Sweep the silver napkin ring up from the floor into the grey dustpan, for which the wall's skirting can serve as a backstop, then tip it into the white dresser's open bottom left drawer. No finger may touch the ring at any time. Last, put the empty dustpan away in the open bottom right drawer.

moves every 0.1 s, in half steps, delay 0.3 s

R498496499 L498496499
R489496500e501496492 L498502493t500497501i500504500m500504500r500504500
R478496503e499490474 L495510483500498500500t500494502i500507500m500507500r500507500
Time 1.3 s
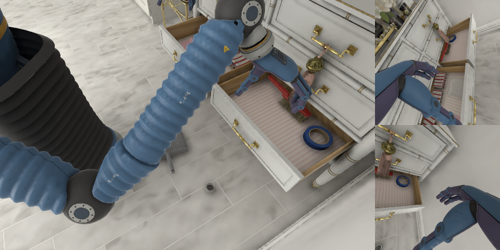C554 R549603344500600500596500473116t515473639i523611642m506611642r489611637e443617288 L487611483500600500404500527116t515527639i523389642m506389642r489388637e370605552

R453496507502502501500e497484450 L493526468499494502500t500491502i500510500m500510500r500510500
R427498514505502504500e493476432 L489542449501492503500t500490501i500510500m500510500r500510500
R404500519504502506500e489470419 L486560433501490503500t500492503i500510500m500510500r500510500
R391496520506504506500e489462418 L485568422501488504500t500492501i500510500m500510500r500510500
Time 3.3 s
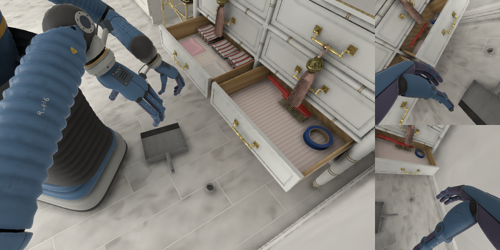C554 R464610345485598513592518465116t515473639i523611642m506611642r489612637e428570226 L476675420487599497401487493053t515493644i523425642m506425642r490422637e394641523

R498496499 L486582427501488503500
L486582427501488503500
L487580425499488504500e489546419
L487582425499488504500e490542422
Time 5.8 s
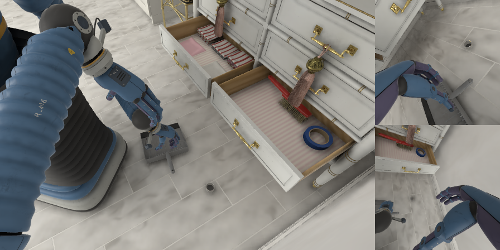C554 R463609344484598514591520465116t515473639i523611642m506611642r489612637e428570225 L468723377480598494407479471055t515494644i523423642m506423642r490422637e387671476

R500554500e503656529 L497552501e498558495
R497546501e506628525 L500544500500500500500e499556496
R496542501e512590515 L500540500e501554496
R497536501e518554502 L503536499e504554495
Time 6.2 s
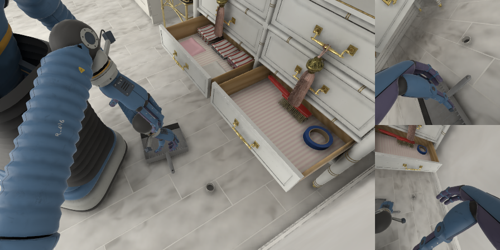C554 R463618345482597514591522465116t515473639i523611642m506611642r489612637e428595229 L467732378479598494407478471055t515494644i523423642m506423642r490422637e386678477

R500530500e523534495 L504532499501500498500e504554495
R500518500499500497500e529526496 L507518498e510554497
R500500500e522510497 L510502497499500497500e511536498
L507492498
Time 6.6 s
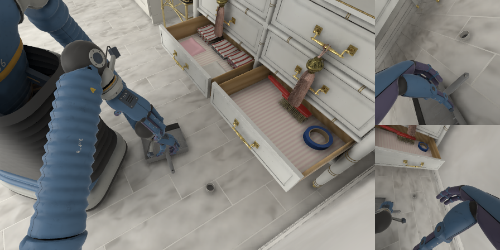C554 R462628345483597514591521465116t515473639i523611642m506611642r489612637e430615232 L467741378479598494407478471055t515494644i523423642m506423642r490422637e385689477

hold
hold
R498504499
hold
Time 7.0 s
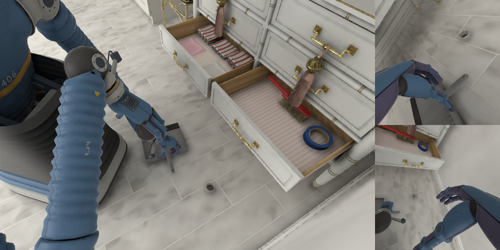C554 R463630345484598514591520465116t515473639i523611642m506611642r489612637e435618232 L468744377480598494407479471055t515494644i523423642m506423642r490422637e387697476

L500502500
L500512500
L497528501
L495548502
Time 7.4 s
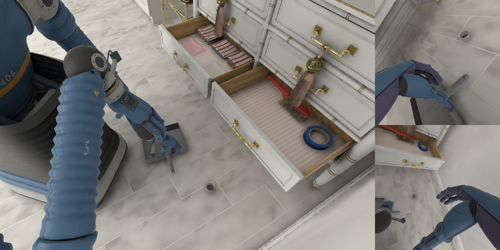C554 R463630344484598514591520465116t515473639i523611642m506611642r489612637e435617232 L468744377480598494407479471055t515494644i523423642m506423642r490422637e387697476

L495560502
L496566501e493502495
L497562501501498498500e498502495
L497554501
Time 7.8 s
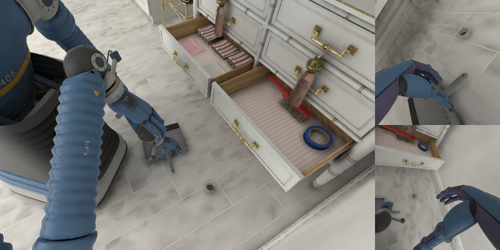C554 R463630345484598514591520465116t515473639i523611642m506611642r489612637e435618232 L468748377480598494407479471055t515494644i523423642m506423642r490422637e386697476

L496546499500500500500
L492538497e503500497
L489530496e516496508
L488522498e523494513
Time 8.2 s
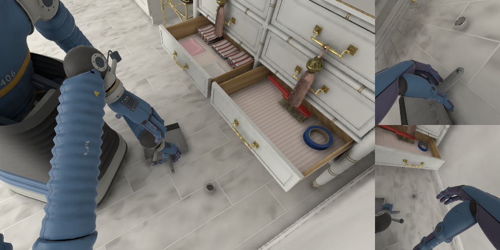C554 R463630344484598514591520465116t515473639i523611642m506611642r489612637e435618232 L468761378480598494407479470055t515494644i523423642m506423642r490422637e384697475

L492516497e518496509
L496506499e509498503
L498498499
hold
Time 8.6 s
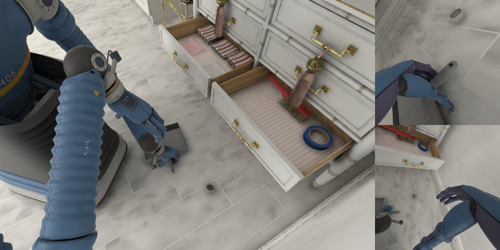C554 R463630345484598514591520465116t515473639i523611642m506611642r489612637e435618232 L466770377480598494407479470055t515494644i523423642m506423642r490422637e386697476

hold
Lt499508498i500506500m500506500r500506500
Lt499506502i503509502m501509503r499510502
Lt499507502i501519495m500518493r498518495
Lt499509501i498518495m499518493r499518494
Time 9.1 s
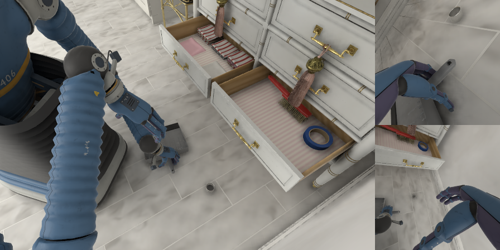C554 R463630345484598514591520465116t515473639i523611642m506611642r489612637e435618232 L465771377480598494407479470055t515494644i523423642m506423642r490422637e387696477

Lt498513498i496517493m498517492r500517493
Lt498516496i497516492m499515490r501516492
Lt497519494i498516491m500515490r502515491
Li498515490m501514489r502514490
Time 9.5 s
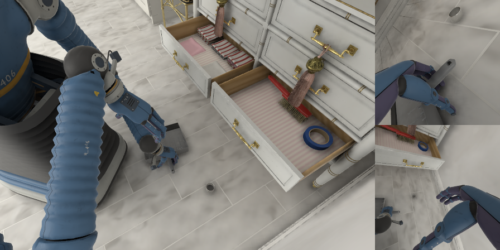C554 R463630345484598514591520465116t515473639i523611642m506611642r489612637e435618232 L465771377480598494407479470045t514502645i524443638m506442637r488442633e387696477

Lt499508497i498514489m500513488r502513489
Li498513488m500512487r502512488
Li498512488m500510487r502511488
Li498510487m500509486r501510487
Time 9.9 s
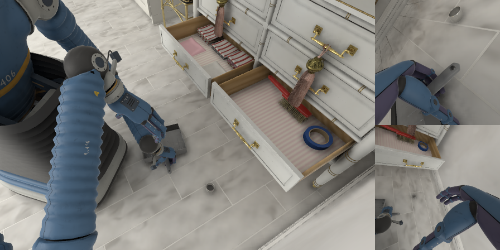C554 R463630344484598514591520465116t515473639i523611642m506611642r489612637e435618232 L465771377480598494407479470046t511524640i520464627m505462625r490461623e387696477

Li499507489m501508486r499509487
Li500503492m501507486r498508486
Li500501494m500506486r499507486
Lt500503499i500498496m500501490r501506486
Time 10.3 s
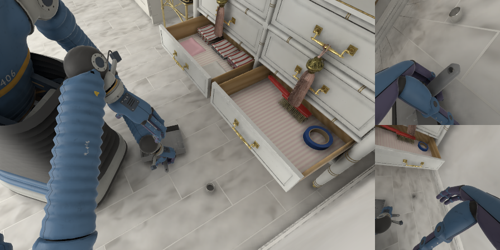C554 R463630345484598514591520465116t515473639i523611642m506611642r489612637e435618232 L465771377480598494407479470034t511526639i517479613m505476609r492474610e387696477

Li500500495m500500492r504504486
Li500500494m500498493r505503486
Li500500494m500498494r506502486
Li500499494m500497494r505501487
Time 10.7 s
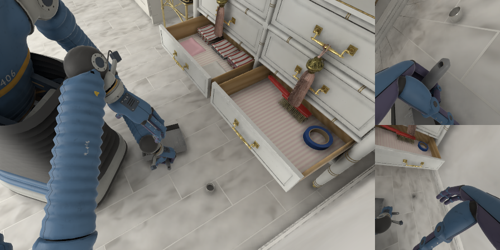C554 R463630345484598514591520465116t515473639i523611642m506611642r489612637e435618232 L465771377480598494407479470028t511527638i517483600m506484589r491485590e387696477

Li500499495m500497495r502499490
Li500498495m499496496
Lt500499501i500498495m499496496
Lt500498501i500498495m499496496
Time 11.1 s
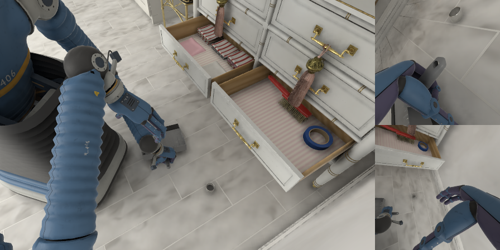C554 R463630345484598514591520465116t515473639i523611642m506611642r489612637e435618232 L465771377480598494407479470032t511530637i517483592m506481580r497488573e387696477

Li501498495m499496496
Li501498495m499496496
Lt500501500i500498495m499496496
Li500497495m499496496
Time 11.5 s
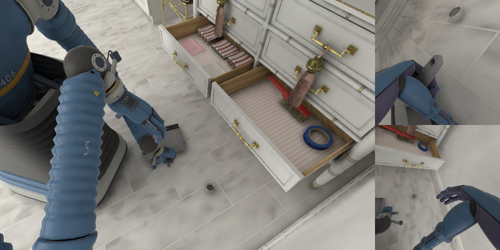C554 R463630345484598514591520465116t515473639i523611642m506611642r489612637e435618232 L465771377480598494407479471035t511528638i517480586m506477575r497486568e387696477

Li500497495m500496496
Li501497496m500496496
Li501497496m501496497
Li500497496m501495497
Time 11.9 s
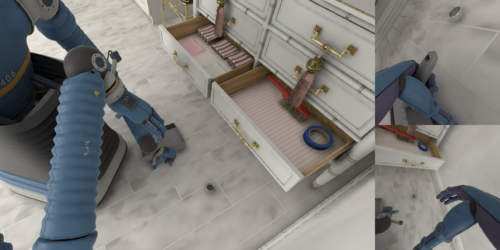C554 R463630345484598514591520465116t515473639i523611642m506611642r489612637e435618232 L465771377480598494407479471039t511529638i518477579m505473570r497486568e387696477

Li500497496
L501492498503504499500i500496496m500495498
L502488494506510500500i501496496m499495498
L504482489511518500500i501496497
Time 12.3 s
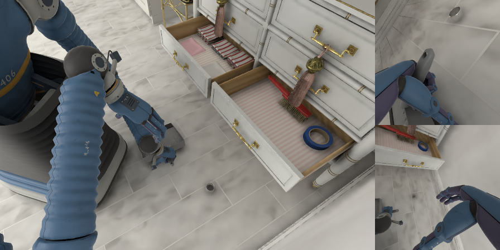C554 R463630345484598514591520465116t515473639i523611642m506611642r489612637e435618232 L465771377480598494407479471042t511529637i519473573m506470567r497486568e387696477

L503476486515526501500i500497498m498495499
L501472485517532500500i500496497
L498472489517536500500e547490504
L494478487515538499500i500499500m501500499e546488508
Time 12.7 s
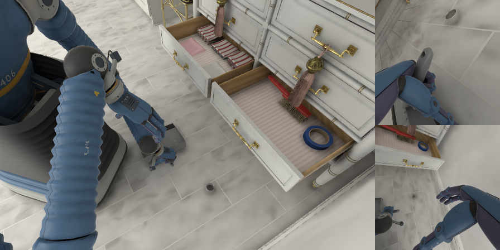C554 R463630344484598514591520465116t515473639i523611642m506611642r489612637e435618232 L465770376480598497405480475045t511529637i519468568m506469567r497486569e390696477

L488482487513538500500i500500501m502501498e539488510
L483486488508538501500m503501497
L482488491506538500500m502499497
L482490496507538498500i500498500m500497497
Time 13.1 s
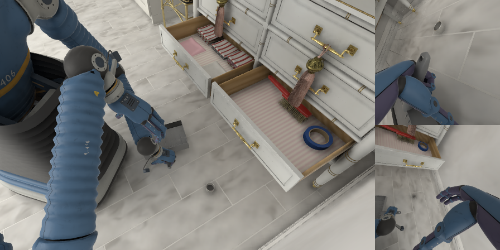C554 R463630345484598514591520465116t515473639i523611642m506611642r489612637e435617232 L465765374483598514402483499046t511529637i519467566m505469568r497485570e399694478

L481490500505540498500i500497499m498495498
L483490507504540499500
L486490510504538499500e533474537
L489492517504538499500i500499500m499499502
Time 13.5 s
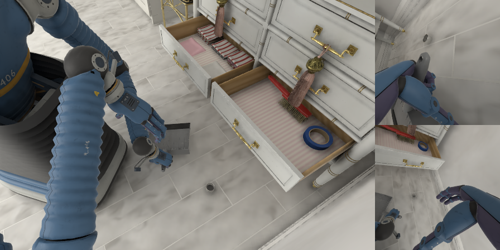C554 R463630345484598514591520465116t515473639i523611642m506611642r489612637e435617232 L462764372488597523405483525045t511529637i519467567m507471566r497486570e404691482

L490492522503540499500m498499503
L492492527503540499500m498498503
L496492530503538499500m499497501
L496492535503538499500i500498499m500496499
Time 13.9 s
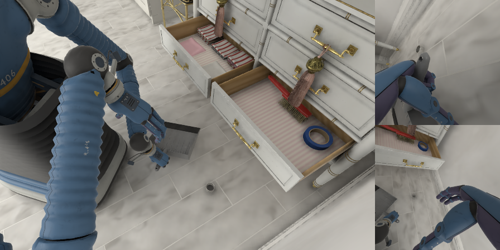C554 R463630345484598514591520465116t515473639i523611642m506611642r489612637e435617232 L460763374495596527414483548045t511529637i519467567m506470566r497486570e410686490

L494494540503538499500m501495497
L493494542503538499500e535450551
L491494542503540499500
L489494543503540499500i500499500m500500498
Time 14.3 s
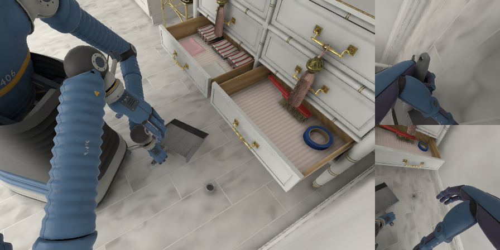C554 R463630345484598514591520465116t515473639i523611642m506611642r489612637e435617232 L458762381505596528433482572045t511529637i519467567m505470569r497486570e415678501

L486494544503538499500m500500497
L486494544502538501500m500499496
L486494544502538501500m500498496
L486496544500540500500i500498499m500496496
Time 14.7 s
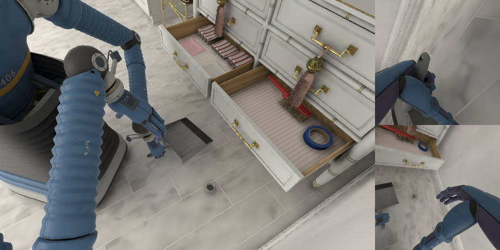C554 R463630345484598514591520465116t515473639i523611642m506611642r489612637e435617232 L457761389513595527456481588045t511529637i519467567m506470568r497486570e421668511

L487496542501540498500m499495498
L489496543501538498500
L487496542502538501500i500499500m500499502e536448524
L490496539502538501500m500498502e540448519
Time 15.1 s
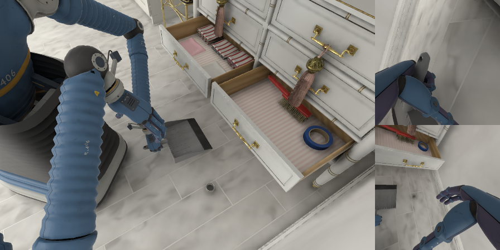C554 R463630345484598514591520465116t515473639i523611642m506611642r489612637e435617232 L454761398520595523483481597045t511529637i519467567m506470566r497486570e427656520

L492496535500540500500m500498502e538452514
L494498534500540500500i500498500m500496501e537454509
L497498533500538500500i500497500m500496500e541456504
L501498528500538500500i500497499m500495498
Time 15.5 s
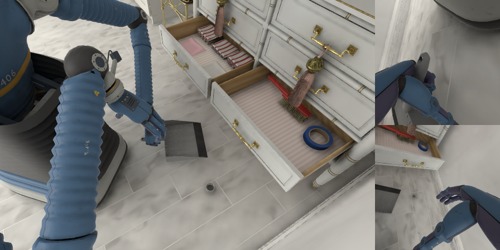C554 R463630345484598514591520465116t515473639i523611642m506611642r489612637e435618232 L452761407525595517510480597045t511529637i519467567m506470568r497486570e433645526

L503498527500540500500
L511498523500540500500
L517498519502538501500
L522498514502538501500
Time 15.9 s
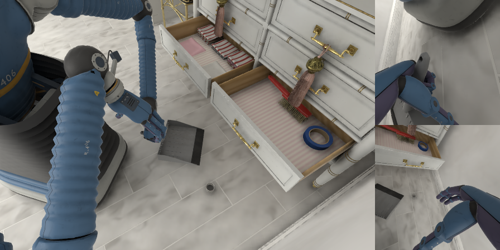C554 R463630345484598514591520465116t515473639i523611642m506611642r489612637e435618232 L451762413528595509537480591046t511529637i519466568m506469569r497485571e441636527

L528498512500540500500
L533498508500540500500
L537498503500540500500
L541498498499540502500
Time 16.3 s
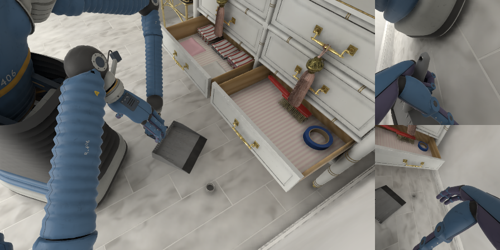C554 R463630345484598514591520465116t515473639i523611642m506611642r489612637e435618232 L454762417529596502561480577046t511529637i519466567m506469568r497485571e452628525

L545498493501538503500e547488457
L547498487500536500500e543494456
L544496484500534500500
L534498487500526500500i500501499m499500498
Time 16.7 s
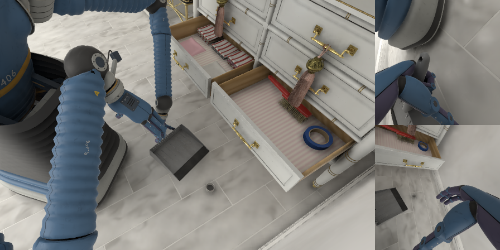C554 R463630345484598514591520465116t515473639i523611642m506611642r489612637e435618232 L460763418528596494579480559046t511529637i519466567m506469568r497485571e462622519

L525496490500518500500m499501497
L513494494m499500497
L503494497499502497500i500499499m499498497
L498494499497500497500i500497499m499496498
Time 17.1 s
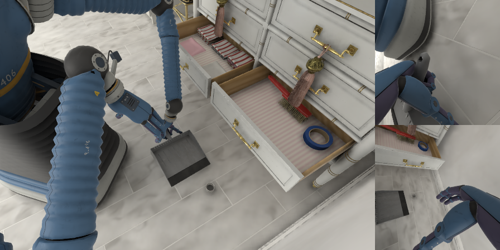C554 R463630345484598514591520465116t515473639i523611642m506611642r489612637e435618232 L470764415524596488592481535045t511529637i519467567m506470568r497485571e469621511

Li500496500m500495499
hold
L506504496500502500500i500499501m501499501
L518518492504504499500m501499501
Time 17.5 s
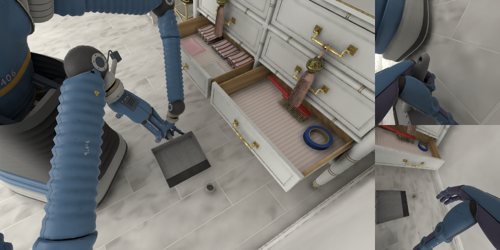C554 R463630345484598514591520465116t515473639i523611642m506611642r489612637e435617232 L472764414524596487593481532044t511529637i519468566m505471566r497486569e470621510

L531532484510506497500m501498500
L540542476514508497500i500498499m500497499e538532424
L543540464513508498500i501498498m499496498
L541526451509504499500i501497498m498495498
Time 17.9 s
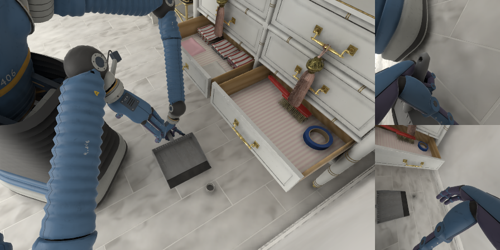C554 R463630345484598514591520465116t515473639i523611642m506611642r489612637e435617232 L473766413524596488593481530045t511529637i519467567m506470568r497486570e471623508

L534512440
L531502432
L531500430i499500501m501500501
L533500427e524522428
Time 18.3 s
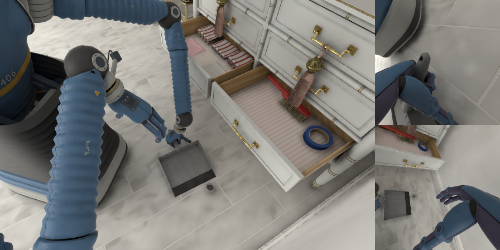C554 R463630345484598514591520465116t515473639i523611642m506611642r489612637e435617232 L481774408524597495595478524045t511529637i520467567m506470567r497486570e478628493

L535498421500502500500i498499501e525520424
L538494418m500497500
L538496418i499497500m500496499
L539494414i501496499m499495499
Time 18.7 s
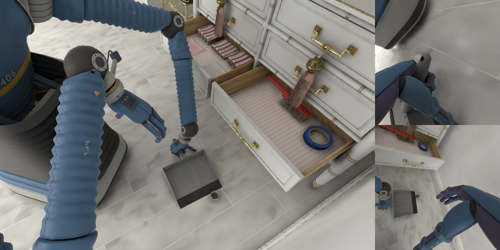C554 R463630345484598514591520465116t515473639i523611642m506611642r489612637e435617232 L488776394524597495594477524045t511529637i519467567m506470568r497486569e482632481

L540496412e512522413
L538496412
L541494410i501500500m500500499
L539496410i501500499
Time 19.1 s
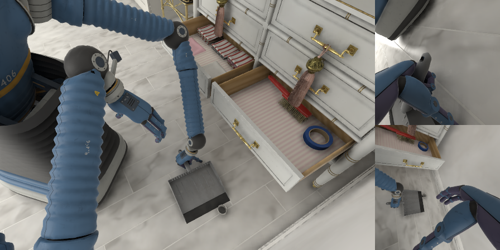C554 R463630345484598514591520465116t515473639i523611642m506611642r489612637e435618232 L497776375524597496595477523045t511529637i518467567m506470568r497486569e486636466

L541496410500500500500e500522404
L541494410i501499498m499498499
L541492409i501498498m499497499
L539496410i500497499m499495499
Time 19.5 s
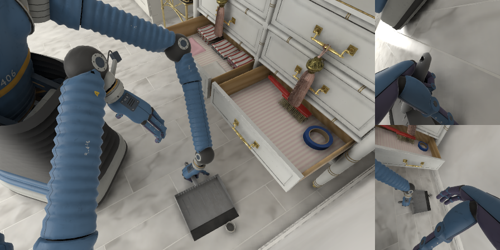C554 R463630345484598514591520465116t515473639i523611642m506611642r489612637e435617232 L504776359524597496595477523045t511529637i519467567m506470568r497486569e488640449

L535496419
L529494438e485514418
L525496454501498498500i499500501m501500500e486510431
L524498462501496498500m501499500
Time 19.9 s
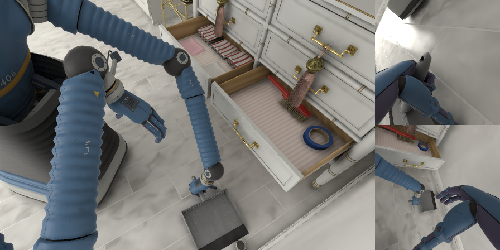C554 R463630344484598514591520465116t515473639i523611642m506611642r489612637e435617232 L513776340524597496595478523045t511529637i520467566m505470567r497486569e487643429

L532502482500494500500i499499501
L550496503498492499500i499498501m500497499
L563494520499490497500i500497500m499496498
L568496531499488497500i501496499
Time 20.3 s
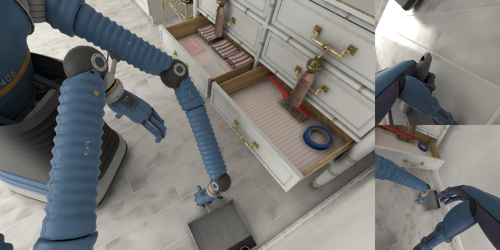C554 R463630344484598514591520465116t515473639i523611642m506611642r489612637e435617232 L519776328524597497594477524045t511529637i519467567m506470568r497486569e484645416

L570496536
L570494536498496499500
L558494529
L540494519500502500500
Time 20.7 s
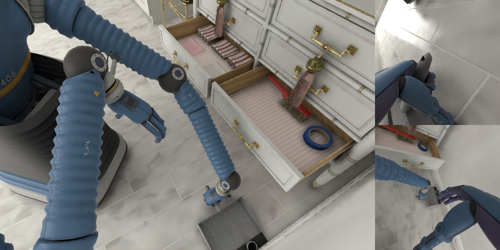C554 R463630344484598514591520465116t515473639i523611642m506611642r489612637e435617232 L531777330525597498593477530046t511529637i519466567m506469567r497486569e483647412

L522494510
L508492501501502498500
hold
L498494499
